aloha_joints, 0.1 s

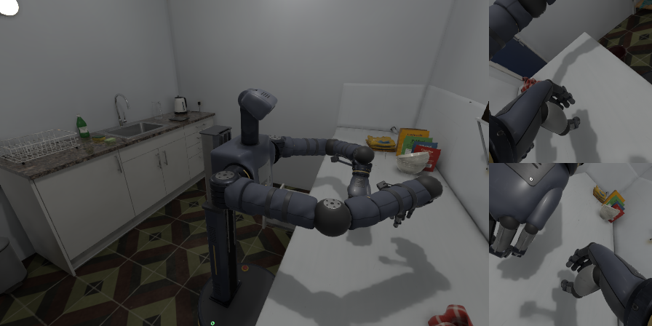R joints 93 8 -85 55 117 -71 -50, 605 61 1001, 0 0 -100, -5 100 0, 28, tips 15 25 124, 21 68 125, 4 68 126, -12 69 121, -27 71 109. L joints 82 41 -72 109 102 -70 -21, 455 55 1001, -1 0 -100, -5 100 0, 29, tips 15 -25 124, 21 -68 125, 4 -68 125, -13 -69 122, -28 -70 109. Torso joints 648. Base. Camera 411 -760 1525, -41 81 -41, 89 45 -1
[1.435, 0.721, -1.250, 1.907, 1.779, -1.216, -0.366, 0.30, 0.015, -0.025, 0.124, 0.021, -0.068, 0.125, 0.004, -0.068, 0.125, -0.013, -0.069, 0.122, -0.028, -0.070, 0.109, 1.618, 0.147, -1.488, 0.960, 2.039, -1.231, -0.871, 0.30, 0.015, 0.025, 0.124, 0.021, 0.068, 0.125, 0.004, 0.068, 0.126, -0.012, 0.069, 0.121, -0.027, 0.071, 0.109, 0.648, 0.000, 0.000, 0.000]

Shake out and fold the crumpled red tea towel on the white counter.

[1.435, 0.721, -1.250, 1.906, 1.778, -1.216, -0.366, 0.30, 0.015, -0.025, 0.124, 0.021, -0.068, 0.125, 0.004, -0.068, 0.125, -0.013, -0.068, 0.121, -0.028, -0.070, 0.109, 1.622, 0.178, -1.491, 0.999, 2.031, -1.215, -0.833, 0.30, 0.015, 0.025, 0.124, 0.021, 0.069, 0.125, 0.004, 0.068, 0.126, -0.012, 0.069, 0.121, -0.028, 0.071, 0.110, 0.648, 0.000, 0.000, 0.001]
